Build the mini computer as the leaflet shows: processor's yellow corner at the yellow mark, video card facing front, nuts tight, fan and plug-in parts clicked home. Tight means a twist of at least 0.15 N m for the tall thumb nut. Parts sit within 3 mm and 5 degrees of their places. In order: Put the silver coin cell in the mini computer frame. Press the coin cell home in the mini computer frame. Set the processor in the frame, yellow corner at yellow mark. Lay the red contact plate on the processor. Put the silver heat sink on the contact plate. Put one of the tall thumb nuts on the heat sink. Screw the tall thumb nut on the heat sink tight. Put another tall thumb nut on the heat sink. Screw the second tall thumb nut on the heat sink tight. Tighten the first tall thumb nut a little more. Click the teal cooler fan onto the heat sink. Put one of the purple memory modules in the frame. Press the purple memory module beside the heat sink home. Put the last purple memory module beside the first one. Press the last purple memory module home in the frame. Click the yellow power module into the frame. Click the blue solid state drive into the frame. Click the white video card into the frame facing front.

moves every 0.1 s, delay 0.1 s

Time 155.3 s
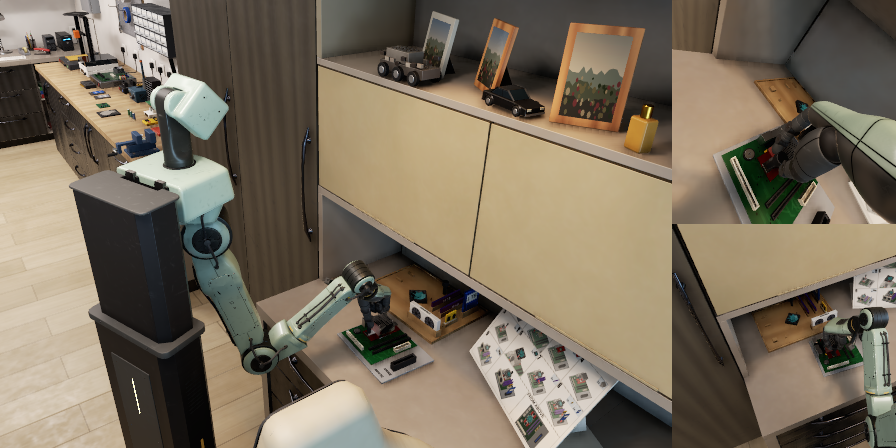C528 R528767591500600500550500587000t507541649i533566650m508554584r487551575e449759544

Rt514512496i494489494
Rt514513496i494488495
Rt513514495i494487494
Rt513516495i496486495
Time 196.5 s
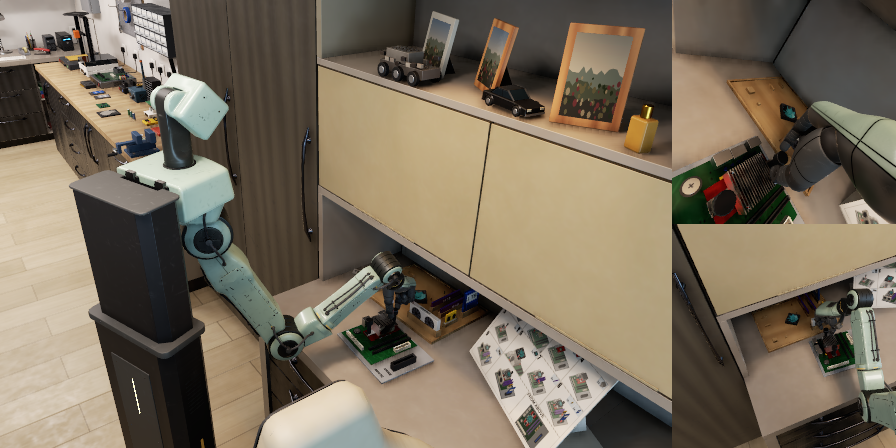C528 R548767603501600500550500586016t520532649i521581650m508553590r487548580e466753551

Rt500506500i500494500
Ri501494500
Rt500505500i501494500
R500499500500500501500t499500500
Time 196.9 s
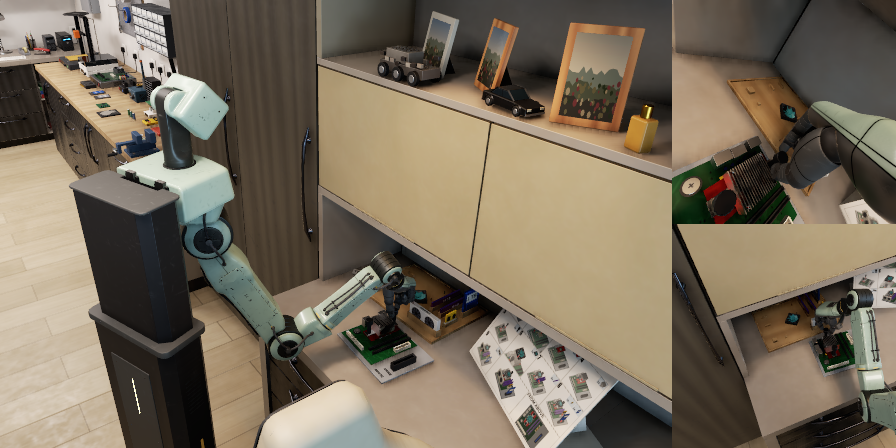C528 R548767603501600500550500586009t520536649i521576651m508553590r487548580e466753551

Rt500506498i500493498m500500499r500500499
Rt501512496i501488496m500499496r500500497
Rt501517495i502484495r500500496
Rm500500496r500500496
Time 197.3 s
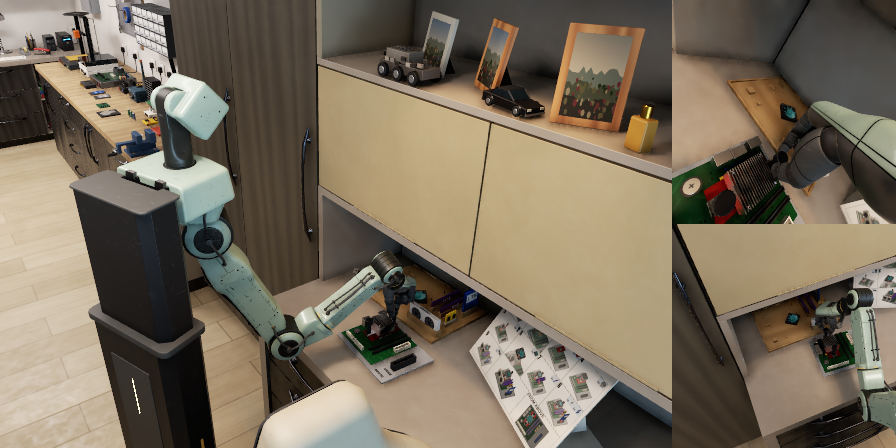C528 R548767603500600500550500586007t520537649i521574650m508553588r487548579e466752551

Ri503484495m500500496r500500496
Rm500500496r500500497
Rm500500496r500500497
Rm500500496r500501497
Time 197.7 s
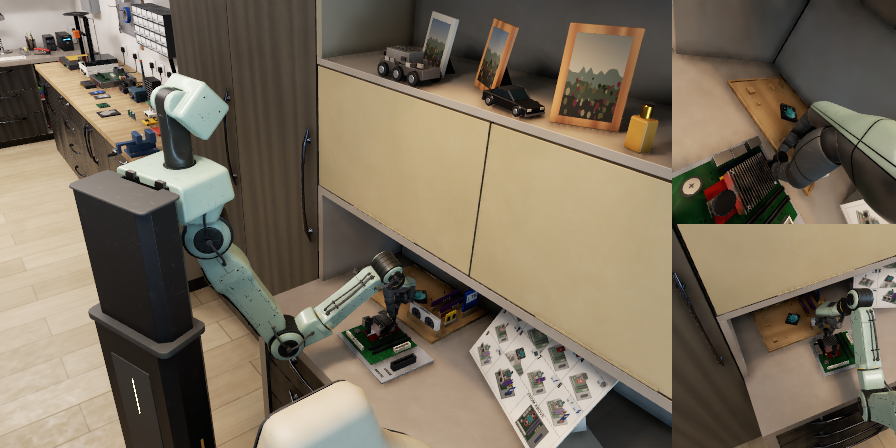C528 R548767603500600500550500586007t519537649i521573651m508552583r487548573e466752551

hold
Rt502516496m500500497r500501497
hold
Rm500501497r500501498
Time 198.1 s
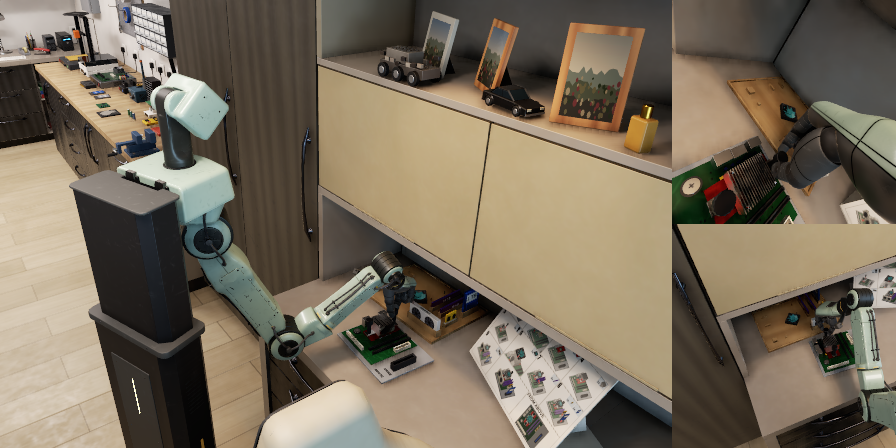C528 R548767603500600500550500586006t520537649i522573651m508553578r487549569e466752551

hold
Rt502516495r499502499
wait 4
Rt501508498i501492498m500500501r500500501
Rt500496500i500504500m500500503r500499502
Rt498496500i502504500m500500504r500499503
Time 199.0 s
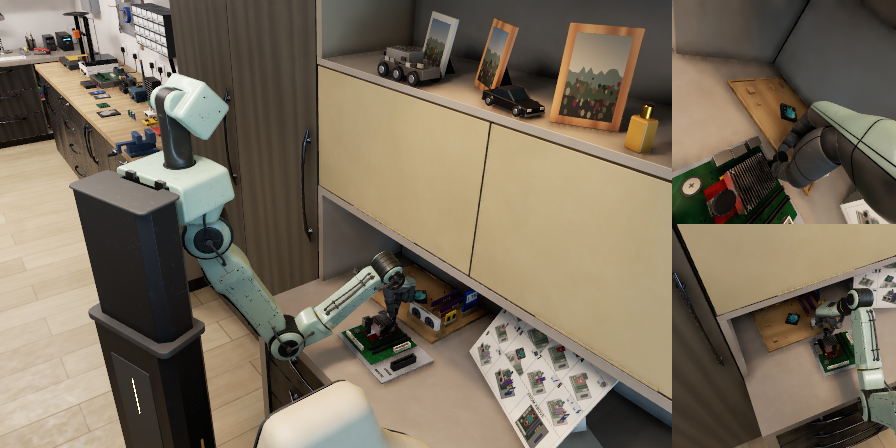C528 R548767603500600500550500586008t520537649i522574651m508554577r486552568e466752551

Rt493498500i507502500r500499503
Rt487503500i512497500m500500503r500500503
Rt486507500i513493500
Rt491509500i509492500
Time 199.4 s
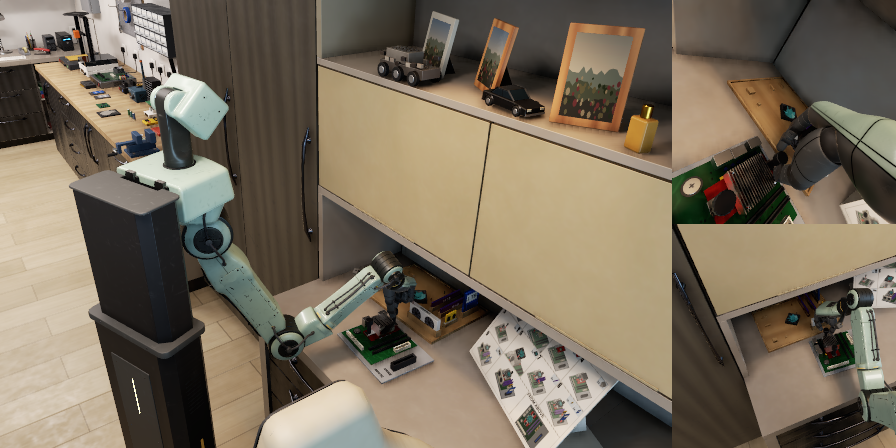C528 R548767603500600500550500586011t512535649i529576651m508554580r486551571e466752551

Rt500510500i501491499m500500501r500500501
Rt509513499i494487497m500500501
Rt513515498i492485495m500500502r500499501
Rt514509499i494490496
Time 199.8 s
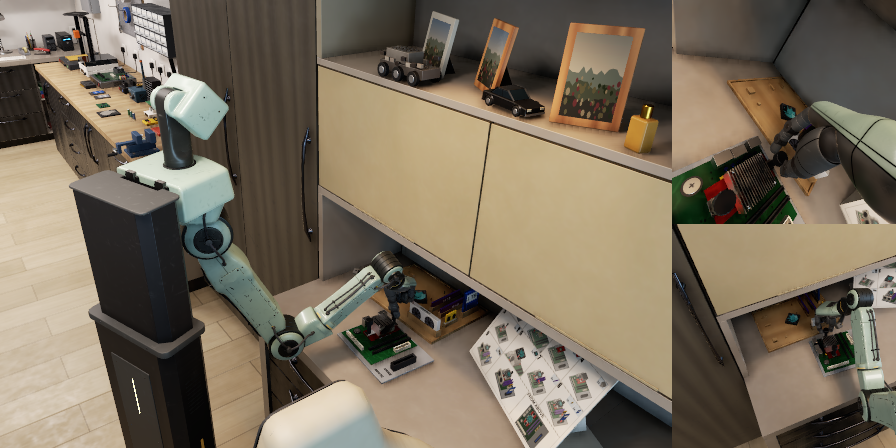C528 R548767603500600500550500586000t505544649i535566650m508553582r486551573e466752551

Rr500500501
Rt514510498i494490496
Rt514511497i494489495
Rt515513496i494489495
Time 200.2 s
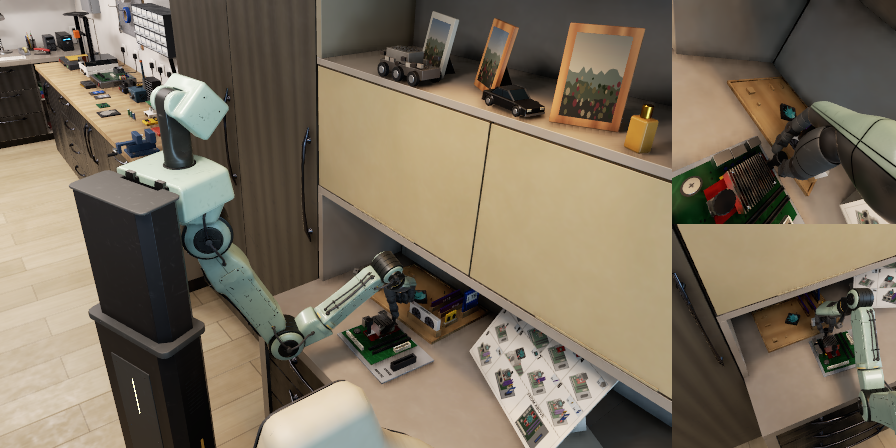C528 R548767603500600500550500586000t508542650i533568651m508553584r486550574e466752551

Rt514514495i494488494
Rt514516494i495486494
R499500500t512517494i496485494r500500501
Rt510518494
